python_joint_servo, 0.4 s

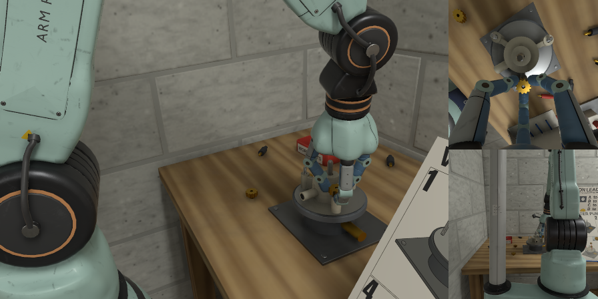R joints -4 6 123 15 40 41, 378 70 105, 5 18 -98, 66 -75 -11, 19, tips 0 -17 146, 15 8 146, -15 10 145. Torso joints 264. Base. Camera 119 -375 421, 16 89 -42, 97 -21 -9
arm.servo_j([-0.063, 0.110, 2.138, 0.269, 0.700, 0.718])
arm.gripper.move(0.019)
arm.move_thumb(0.000, -0.017, 0.146)
arm.move_index(0.015, 0.008, 0.146)
arm.move_middle(-0.015, 0.010, 0.145)
torso.move(0.264)
base.move(0.000, 0.000, 0.000)

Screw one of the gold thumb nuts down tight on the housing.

arm.servo_j([-0.066, 0.108, 2.141, 0.268, 0.699, 1.664])
arm.gripper.move(0.005)
arm.move_thumb(0.000, 0.003, 0.135)
arm.move_index(-0.009, -0.004, 0.129)
arm.move_middle(0.008, -0.006, 0.130)
